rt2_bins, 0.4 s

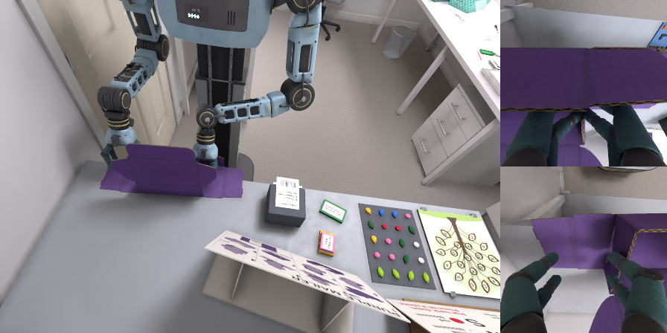R 371 -251 844, 35 2 -94, -6 100 -1, 68, tips 19 -42 131, 19 42 131, -19 44 131, -19 -43 131. L 367 8 805, 49 3 -87, -6 100 0, 0, tips 18 4 129, 19 -5 129, -19 -7 130, -19 6 130. Base. Camera 860 129 1582, -59 4 -81, -8 99 10

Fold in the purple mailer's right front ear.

0 121 153 108 121 166 126 94 128 128 128 128 128 128 128 128 128 128 128 128 128 128 128 128 128 128 255 128 128 128 128 128 128 128 128 128 128 128 128 128 128 128
